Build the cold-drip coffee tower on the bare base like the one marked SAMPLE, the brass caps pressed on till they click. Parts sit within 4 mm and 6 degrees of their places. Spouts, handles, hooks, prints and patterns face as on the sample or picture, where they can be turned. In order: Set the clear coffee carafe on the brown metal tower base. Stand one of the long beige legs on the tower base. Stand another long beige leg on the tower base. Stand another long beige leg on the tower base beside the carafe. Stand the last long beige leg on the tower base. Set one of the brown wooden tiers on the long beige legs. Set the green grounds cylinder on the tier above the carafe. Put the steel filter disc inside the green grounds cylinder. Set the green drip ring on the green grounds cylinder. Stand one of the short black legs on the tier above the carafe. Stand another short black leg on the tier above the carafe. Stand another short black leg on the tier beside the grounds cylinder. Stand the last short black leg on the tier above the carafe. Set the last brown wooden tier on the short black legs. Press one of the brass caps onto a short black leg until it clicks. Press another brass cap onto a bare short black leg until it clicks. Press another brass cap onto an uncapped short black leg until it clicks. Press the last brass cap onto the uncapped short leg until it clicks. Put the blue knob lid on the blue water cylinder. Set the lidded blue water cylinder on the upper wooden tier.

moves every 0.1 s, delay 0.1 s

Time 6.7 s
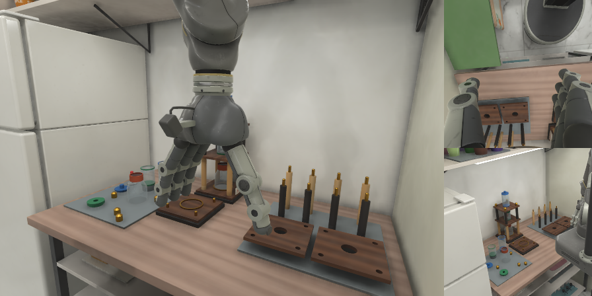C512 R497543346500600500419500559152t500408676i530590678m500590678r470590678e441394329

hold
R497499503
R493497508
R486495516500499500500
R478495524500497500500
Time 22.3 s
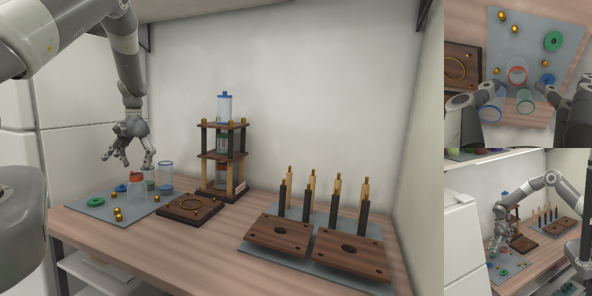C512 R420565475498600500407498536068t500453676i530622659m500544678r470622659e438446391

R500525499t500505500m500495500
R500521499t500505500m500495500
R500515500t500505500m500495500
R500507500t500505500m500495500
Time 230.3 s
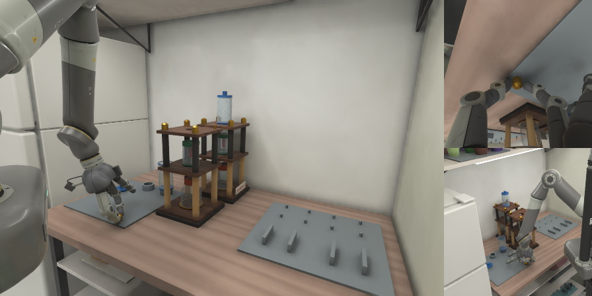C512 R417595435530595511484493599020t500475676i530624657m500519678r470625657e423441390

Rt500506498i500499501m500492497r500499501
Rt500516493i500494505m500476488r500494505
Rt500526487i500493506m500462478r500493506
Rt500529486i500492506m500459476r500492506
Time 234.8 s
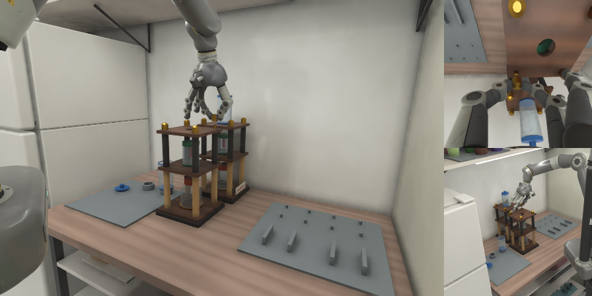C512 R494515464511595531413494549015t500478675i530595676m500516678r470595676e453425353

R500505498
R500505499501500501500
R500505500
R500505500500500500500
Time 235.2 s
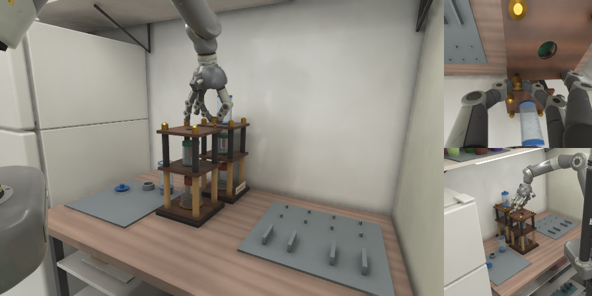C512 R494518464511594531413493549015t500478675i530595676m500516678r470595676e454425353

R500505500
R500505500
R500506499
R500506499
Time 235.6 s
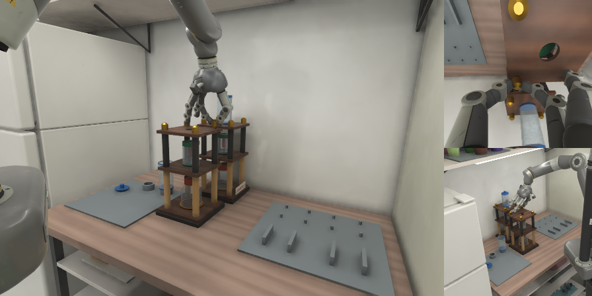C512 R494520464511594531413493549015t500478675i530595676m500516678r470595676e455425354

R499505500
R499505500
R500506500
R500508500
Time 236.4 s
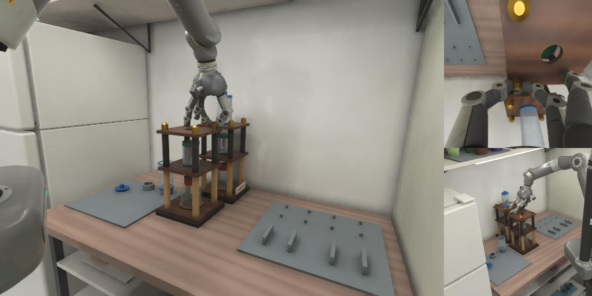C512 R494522464511594532413494549014t500479675i530595676m500516677r470595676e455426354

R499519500
R499521500
R499522499
R501501502500500500500
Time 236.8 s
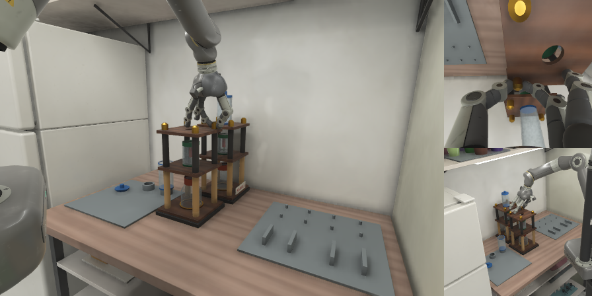C512 R494523464512594533413494549014t500479674i530595676m500517677r470595676e455426354

hold
hold
hold
hold
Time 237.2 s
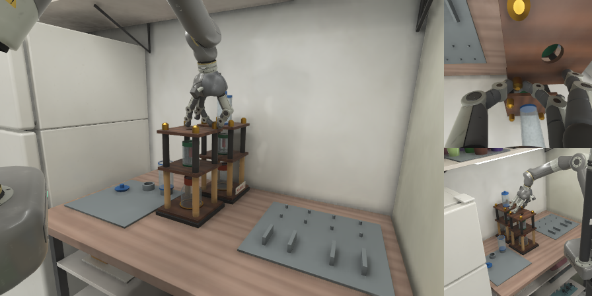C512 R494522464512594533413494549014t500479675i530595676m500517677r470595676e455426354

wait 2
Rt500526488m500460478
Rt500513495m500479491
Rt500499500m500499500
Rt500498500m500501500
Rt500497500m500502500
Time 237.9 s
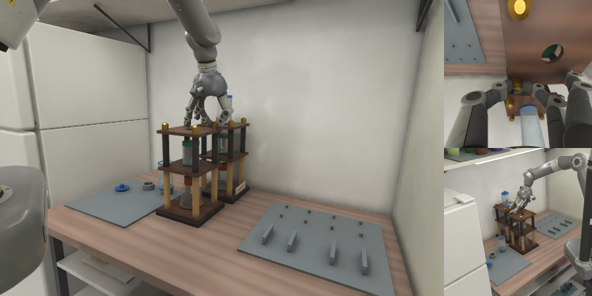C512 R494522464512594533413494549016t500478675i530595676m500518678r470595676e455425354

Rt500497500m500503500
R500500501t500495500i500506497m500506500r500510495
R499491500t500495501i500514493m500508501r500517491
R496482501t500497501i500527483r500517490
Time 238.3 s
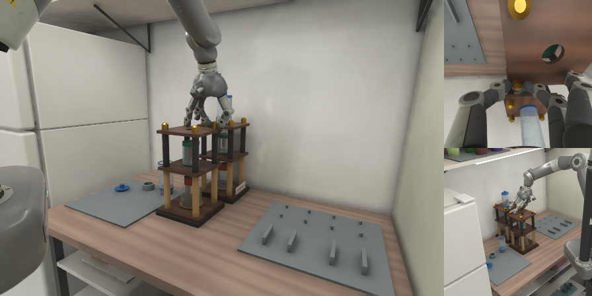C512 R494523464512594533413493549024t500474675i530596676m500521678r470597675e455426354

R487477504499500500500i500521485m500502500r500515490
R476477508i500511491r500511491
R464483512498500500500i500506495r500510492
R454490514498500500500i500504497r500505496
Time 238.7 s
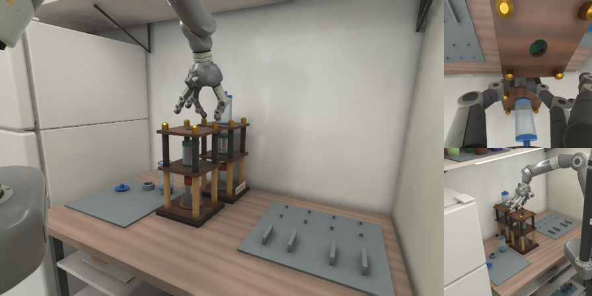C512 R489514466511594532413494549032t500471676i530620661m500526678r470619662e451424353

R450498515498499501500i500503498
R450503516497499501500r500503497
R450506516497500501500r500502498
R449508516497500501500i500501499
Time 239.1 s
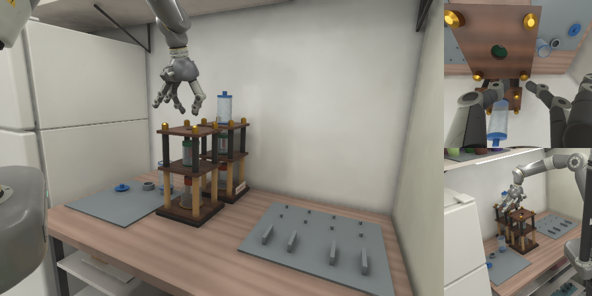C512 R468512474510595529413495549032t500471676i530624658m500526678r470623659e445424359

R449508516
R450508516498499500500
R450508515497499501500
R450509515497499501500
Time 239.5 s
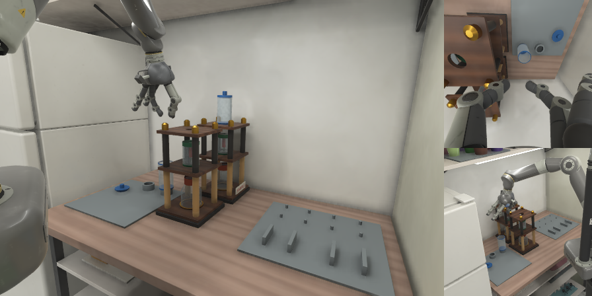C512 R445516481510596525413496549032t500471676i530623658m500526678r470624657e439427368

R450509516497499501500
R450510516498500501500
R452515515498500501500
R454519514497499501500
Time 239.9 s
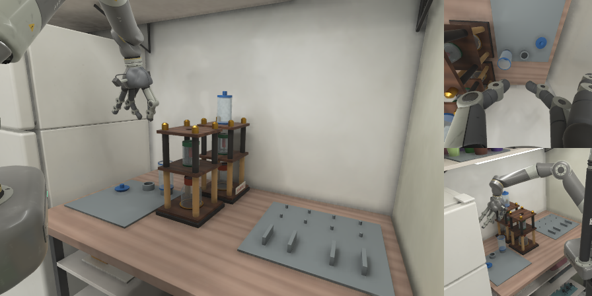C512 R423520489508598520413497548032t500471676i530623658m500526678r470624657e432433379

R457525513497499501500
R463531512
R469538510498499501500
R475543507498499501500
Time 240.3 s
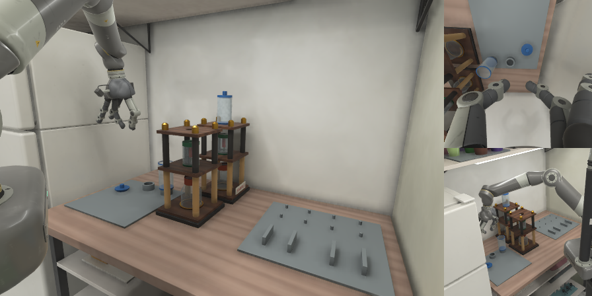C512 R404531495507598516412498548032t500471676i530623658m500526678r470624657e425442391

R482548506498499501500
R488550504
R494551502499500501500
R498552500498500501500
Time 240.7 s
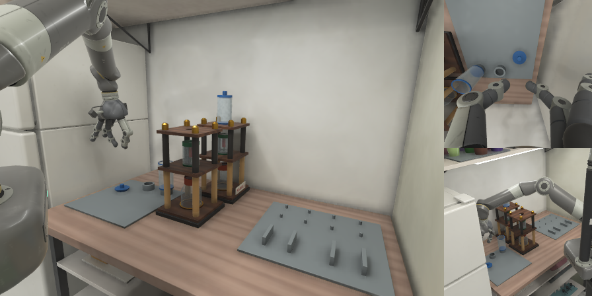C512 R396552498506599513412499547032t500471676i530623658m500526678r470624657e421453400

R500551500
R500547500499499500500
R500536499
R500526500500500501500
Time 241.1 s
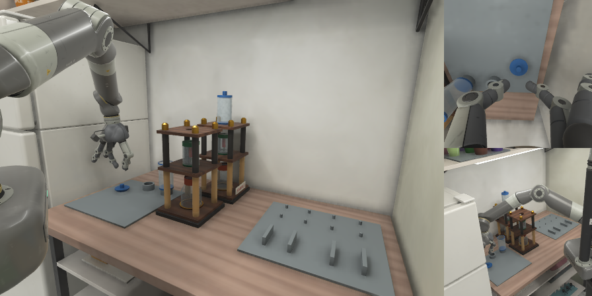C512 R395574498505599509412500547032t500471676i530623658m500526678r470624657e420465406

R501516500500500501500
R501509499
hold
R500500500
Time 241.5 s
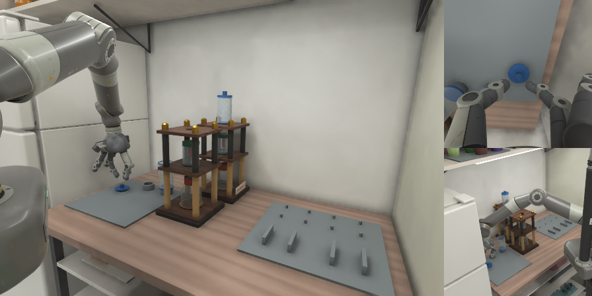C512 R395583498505599509412500547032t500471676i530623658m500526678r470624657e420469409

hold
hold
R500508502t500504500m500497500e502508503
R500516503t500507498i500500499m500490497r500498502e500514506
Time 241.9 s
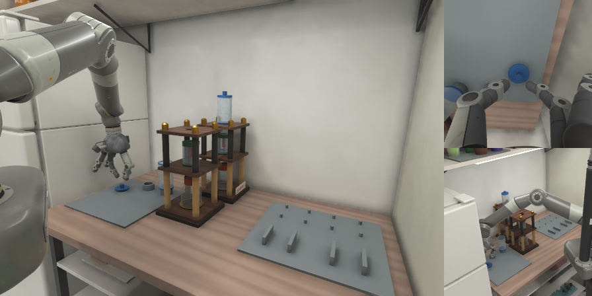C512 R395583498505599509412500547032t500471676i530623658m500526678r470624657e421469409

R500519502500500499500t500503500i500501499m500498500r500501500e499513505
R499515501t500509497i500500499m500488496r500498502e499510504
R500508500t500499500i500504496m500502501r500501499e499505502
Rt500498501m500504502
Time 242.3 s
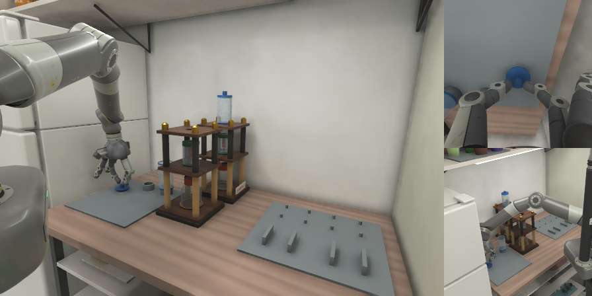C512 R395590499506599509412501547019t500477675i530621661m500519676r470624658e420475411

Ri500505496
Rm500503501
R500501500t500503500i500504496m500496500
R500504500500500501500t500504500m500495500
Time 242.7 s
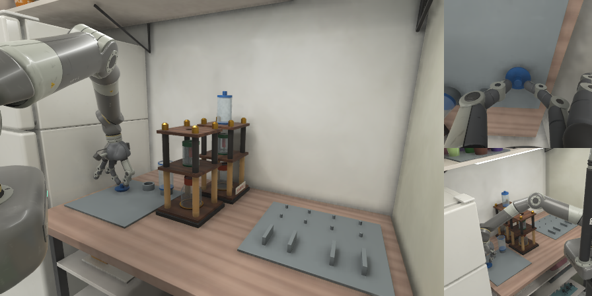C512 R395590499506599509411501547024t500475676i530623659m500523678r470623658e420475411

R500506500t500505500m500495500
R501504500t500504500m500495500
R500501500t500504500m500495500
Rt500501500m500497499r500501499
